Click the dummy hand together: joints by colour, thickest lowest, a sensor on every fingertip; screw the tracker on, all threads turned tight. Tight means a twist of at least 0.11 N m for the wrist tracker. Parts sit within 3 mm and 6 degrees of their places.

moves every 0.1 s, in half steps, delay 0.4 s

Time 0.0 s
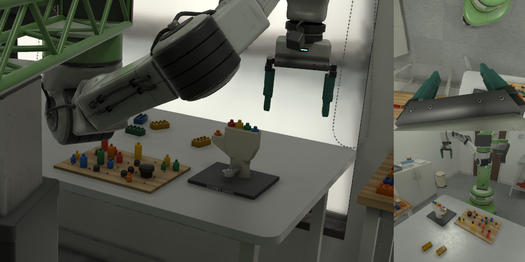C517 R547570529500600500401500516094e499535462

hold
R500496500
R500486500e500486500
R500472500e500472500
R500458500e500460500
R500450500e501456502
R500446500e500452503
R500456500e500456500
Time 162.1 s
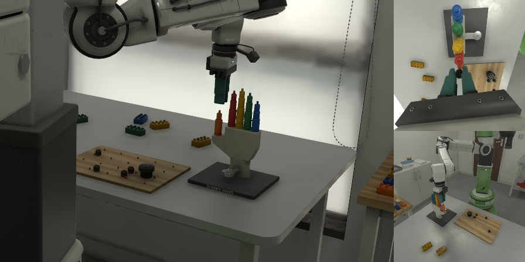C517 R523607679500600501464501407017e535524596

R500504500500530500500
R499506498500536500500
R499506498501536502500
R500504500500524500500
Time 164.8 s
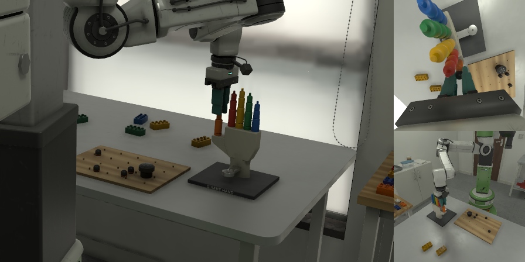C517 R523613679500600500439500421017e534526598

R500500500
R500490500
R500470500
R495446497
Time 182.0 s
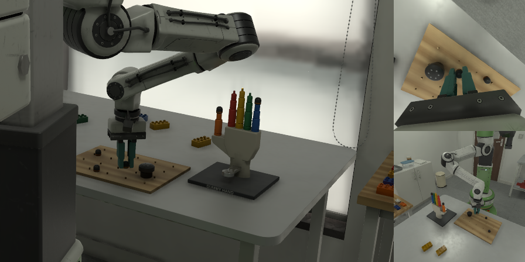C517 R462645657500600500406500467017e526543613

R588424511499472498500
R590426513500472500500
R590426513500472500500
R588426514500472500500e506450454
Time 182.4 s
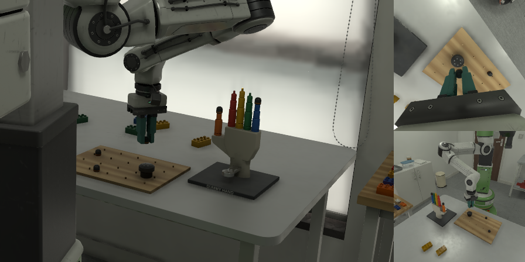C517 R477627659500600500414500449017e532526603

R587426512500472500500e506460457
R587426512500472500500e515492455
R588428511499472498500e514504460
R590430513499470498500e507496471
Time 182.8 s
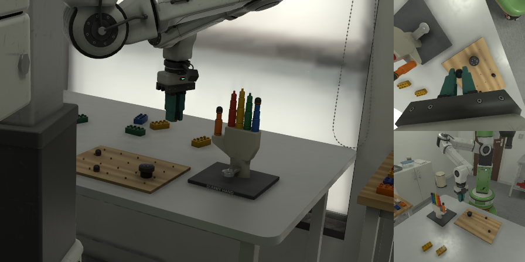C517 R496611661500600500426500433017e534514592

R594438514500470500500e502488480
R598452513500472500500
R592474513500476500500
R581494512499480498500
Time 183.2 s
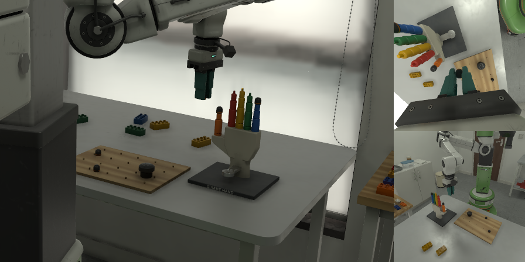C517 R515596664500600500441500419017e537512584

R563508508500484497500
R543512506502488499500e503512503
R522508502
R508502501500498500500
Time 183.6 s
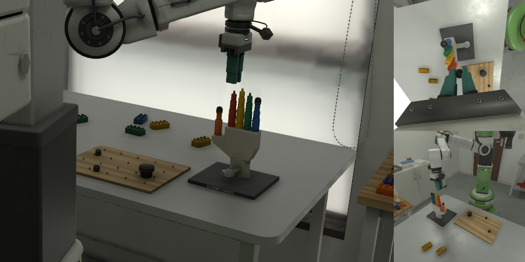C517 R534587667499600500457499410017e538515582

hold
hold
hold
hold
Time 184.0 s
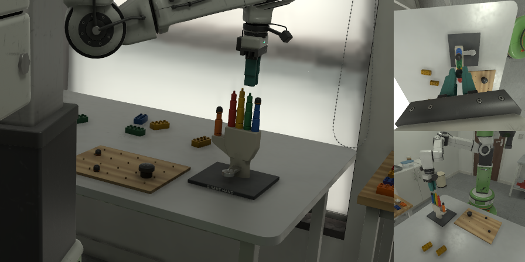C517 R542589668500600500463500407017e538516583

R497498500
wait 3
R500516500
R500530500
R500528500
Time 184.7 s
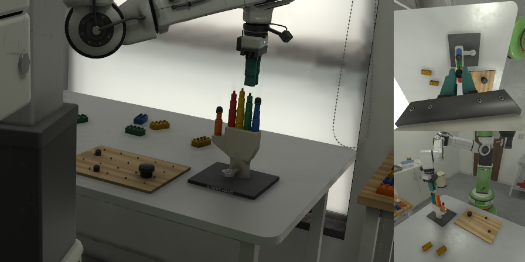C517 R542589668500600500464500407017e538516583

R500514500502502499500
R500506500502516499500
R500504500500530500500
R500504500500538500500e497492505
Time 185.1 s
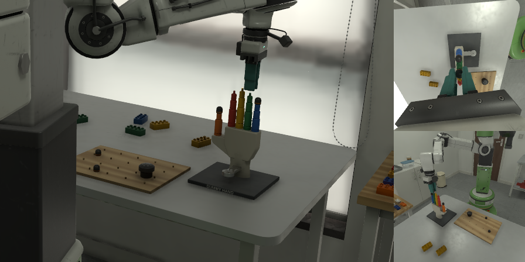C517 R542594668500600500464500407017e539519583

R499504498500536500500
R499500498500522500500
hold
hold
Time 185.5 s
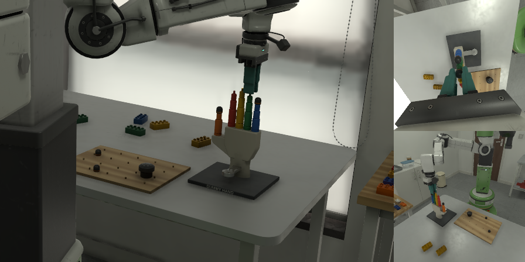C517 R542595668500600500447500415017e538519583

hold
R500504500
R500508500
R500510500
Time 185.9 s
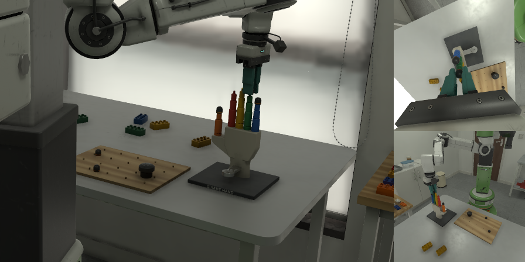C517 R542595668500600500439500420017e538518584

R500512500
R500522500
R499530498
R497530497
hold
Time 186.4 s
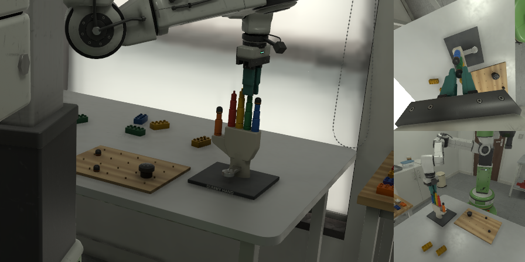C517 R542596668500600500440500420017e538519584

hold
hold
R500508497
R500498497
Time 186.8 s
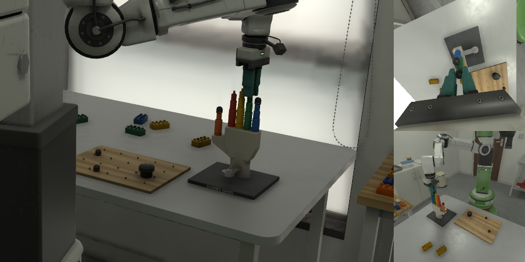C517 R542597668501600501440501420017e539520584

R500494497
hold
hold
hold
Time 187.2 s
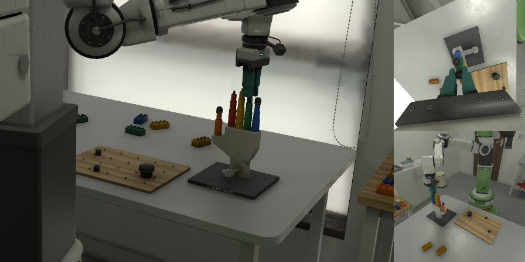C517 R542597668500600500440500420017e539520584

R500494500500500500510
hold
hold
hold
hold
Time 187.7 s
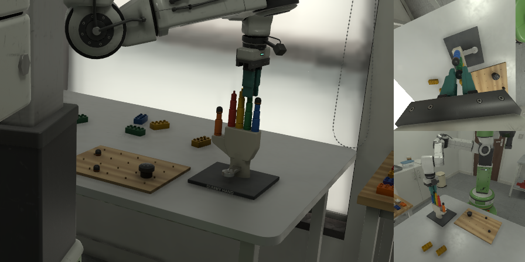C517 R542597668500600500439500420017e539520583

hold
R500490500
R499468498e494476499
R490444500e490462498
R473426499e489454496
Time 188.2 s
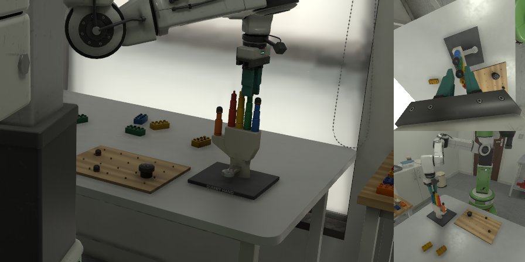C517 R542596668500600500439500420027e539519583

R446436497500498500500e491462495
R415468497500496500500e499494496
R398508495e502514506
R395536494498496501500
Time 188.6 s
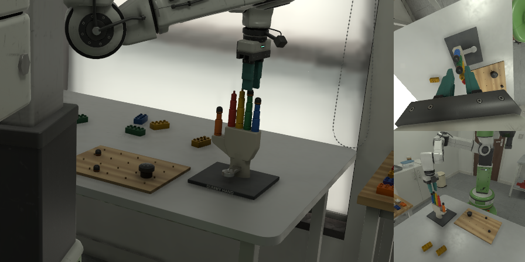C517 R541588668500600500439500420027e537513583

R401554495
R405568497500496500500
R409570496500496500500e495524535
R409572496500496500500
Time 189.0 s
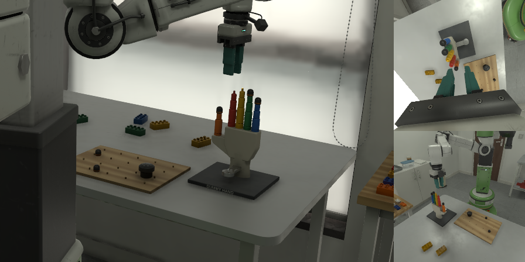C517 R523584667501600500441501419027e537513583

R409570496
R409572496501496502500
R411570495e483542552
R411570495500496500500
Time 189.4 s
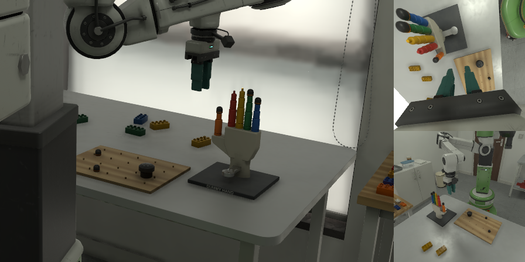C517 R503598666501600500444500417027e536519591

R411570497500496500500
R411572497
R411572495500496500500e467558558
R411570495500496500500
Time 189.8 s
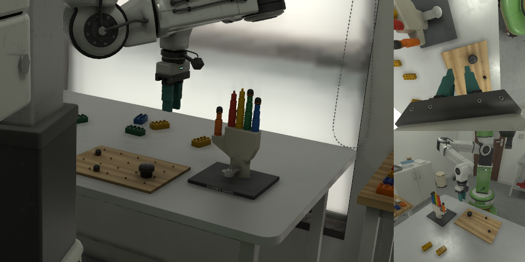C517 R484613665501600500445500416027e533528602

R411568497500496500500
R412568496501496502500e450556556
R418566497e449554549
R428558496500498500500
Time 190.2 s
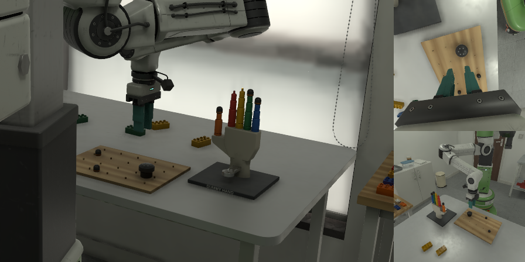C517 R466628664501600500448500415027e525540614

R441546496500498500500
R456534497
R473520499
hold
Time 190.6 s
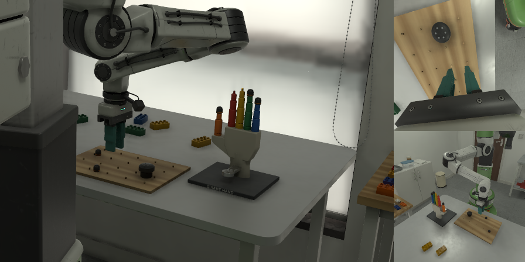C517 R448642664500600500450500414027e515552625

hold
hold
hold
hold
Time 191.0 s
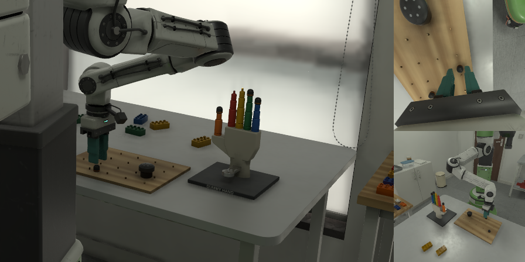C517 R440649663500600500450500413027e510557628

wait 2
R503516500
R503532500
R502534499
R499524498501498502500
R500512500
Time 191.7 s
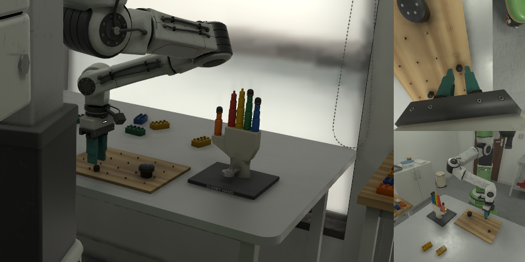C517 R440649664500600500450500413027e510558628

R500504500500500500500
hold
R499498498500500500473
R500498500
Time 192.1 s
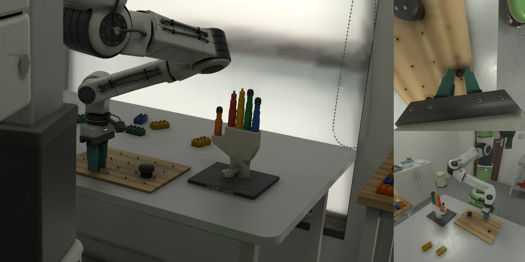C517 R440655663500600500451500413027e510562627

hold
hold
hold
hold
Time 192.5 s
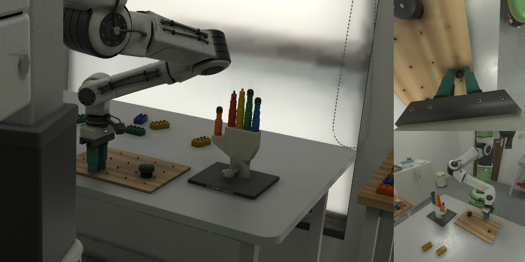C517 R440655663500600500451500413027e510562627

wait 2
R504480499
R511458501e513468497
R535442502500498500500e528450487
R559436504e543442473
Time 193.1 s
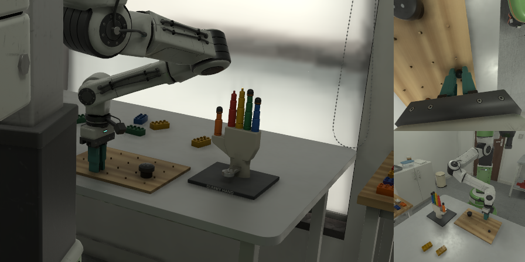C517 R440655664500600500451500413017e510562627

R579434506500498500500e551438461
R587434507500496500500e554436452
R592436506e548436451
R592436506499496498500
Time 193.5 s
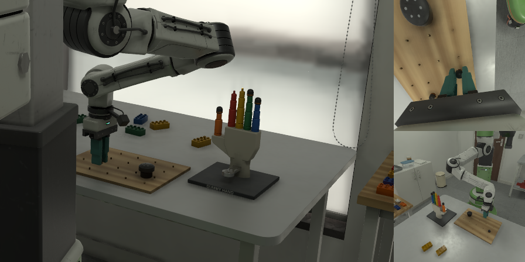C517 R445646664500600500452500413017e516553624

R592436506499496498500
R592434506500496500500
R593436507500496500500
R592436506500496500500e524448447
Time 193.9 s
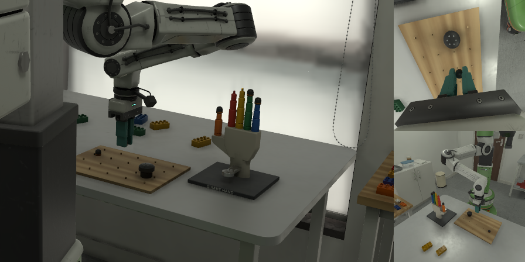C517 R463633665500600501453500411017e526539614

R593436507500496500500e518450452
R593436507500496500500e515456455
R590436507500496500500e512462457
R592436506499496498500e510468461
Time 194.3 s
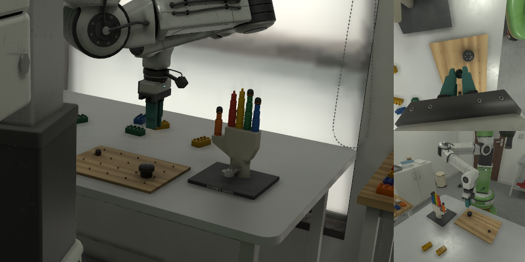C517 R483619667500600500456500410017e533528602

R592436506499496498500e506470467
R593436507500496500500e505472471
R590438507500496500500e503478475
R590442507500496500500e502482480
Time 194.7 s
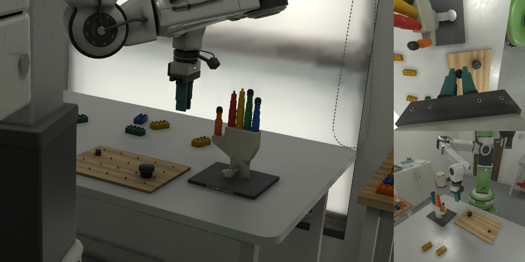C517 R502606668500600500459500409017e536520592

R582452506e501490489
R573464505500498500500e501494492
R557484503
R542496505500498497500
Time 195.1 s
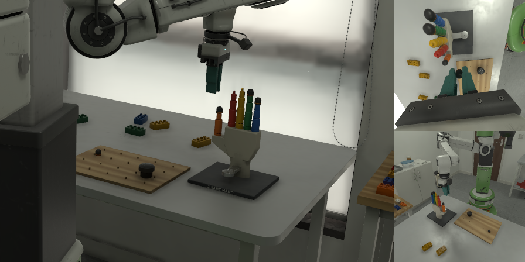C517 R521593669500600500462500407017e537515586

R522504502
hold
hold
hold
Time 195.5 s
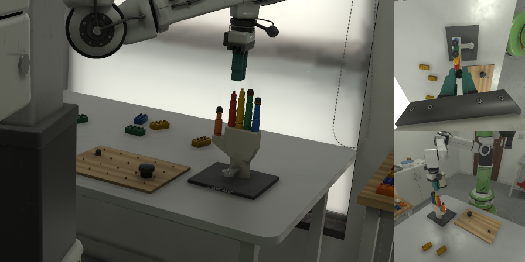C517 R535587670499600500463500407017e537515585

hold
R499514498
R497526500500500503500
R497526500
R500514500500504500500
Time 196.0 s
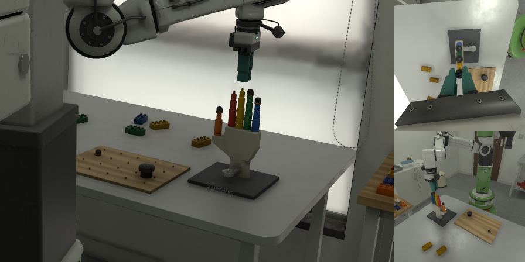C517 R537587671500600500464500407017e537516585

R500508500500516500500
R500504500500530500500e497492503
R500504500500538500500
R500502500500536500500
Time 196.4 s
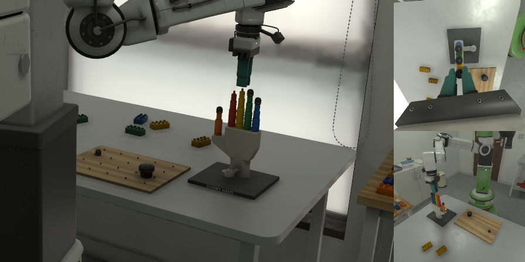C517 R537592671499600500464500407017e538519586

R500502500500522500500
hold
R499498498
hold
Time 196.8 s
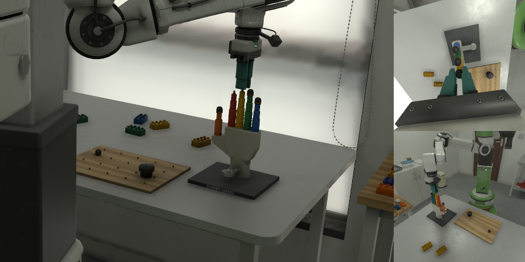C517 R537593671499600500445500417017e537518586

hold
R500502500
R500508500
R500512500
